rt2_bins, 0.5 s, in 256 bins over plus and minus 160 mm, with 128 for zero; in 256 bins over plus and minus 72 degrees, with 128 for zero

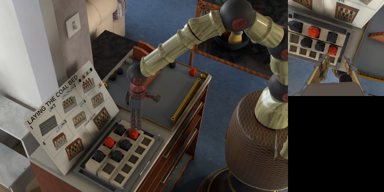R 591 185 135, 0 1 -100, 9 -100 -1, 47. Base. Camera 297 1135 1369, 18 -65 -73, -96 -28 1

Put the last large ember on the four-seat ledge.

0 99 39 122 128 127 141 163 128 128 128
